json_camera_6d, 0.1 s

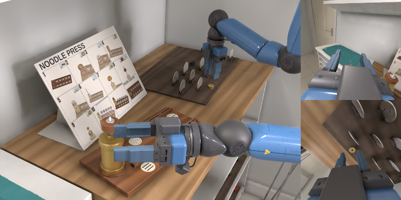R 250 -107 1372, -2 87 49, -57 -41 71, 37. L -59 82 655, -100 2 -8, -8 -50 86, 63. Base. Camera 670, 1 -86 -50
{"right": {"position": [0.250, -0.107, 1.372], "rotation": [-0.822, 0.265, -0.505, -0.570, -0.413, 0.711], "gripper": 0.037}, "left": {"position": [-0.059, 0.082, 0.655], "rotation": [0.019, -0.865, -0.501, -0.081, -0.500, 0.862], "gripper": 0.063}, "base": [0.000, 0.000, 0.000]}

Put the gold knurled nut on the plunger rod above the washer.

{"right": {"position": [0.254, -0.087, 1.392], "rotation": [-0.812, 0.278, -0.513, -0.583, -0.417, 0.697], "gripper": 0.037}, "left": {"position": [-0.059, 0.083, 0.655], "rotation": [0.018, -0.865, -0.501, -0.082, -0.501, 0.862], "gripper": 0.063}, "base": [0.000, 0.000, 0.000]}
